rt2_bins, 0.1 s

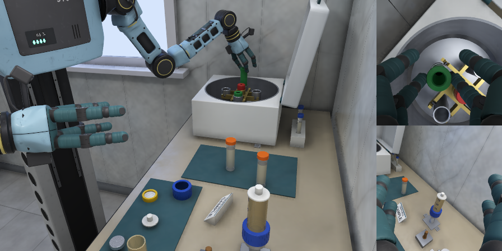R 518 -131 401, 40 91 -10, 89 -36 29, 112, tips 19 -66 131, 19 66 131, -19 66 131, -19 -66 131. L 252 723 245, 21 42 -88, 89 -45 0, 46, tips 19 31 131, 19 -31 131, -19 -23 135, -19 22 135. Base. Camera 903 -361 602, -61 65 -45, 75 66 -5

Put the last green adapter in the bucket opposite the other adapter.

0 128 128 128 128 128 128 0 128 128 128 128 128 128 128 128 128 128 128 128 129 128 116 128 128 128 150 128 128 128 128 128 128 128 128 128 128 128 128 128 128 128
